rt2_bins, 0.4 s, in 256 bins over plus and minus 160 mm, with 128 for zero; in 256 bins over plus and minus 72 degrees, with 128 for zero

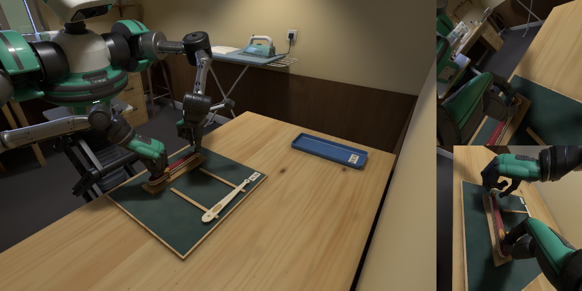R 469 -65 64, 0 0 -100, 65 76 0, 0, tips 15 41 124, 24 50 125, 6 50 125, -10 41 60, -21 40 55. L 472 107 73, -1 2 -100, 86 -51 -1, 29, tips 15 -25 124, 23 -69 126, 6 -69 126, -10 -40 66, -22 -39 60. Base. Camera 981 -398 508, -54 66 -52, 78 63 -1

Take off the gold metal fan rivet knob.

0 128 128 128 128 128 128 255 128 128 128 128 128 128 128 128 128 128 128 128 128 128 128 128 128 128 128 128 127 179 128 128 128 128 128 128 128 128 128 128 128 128 128 128 128 128 128 128
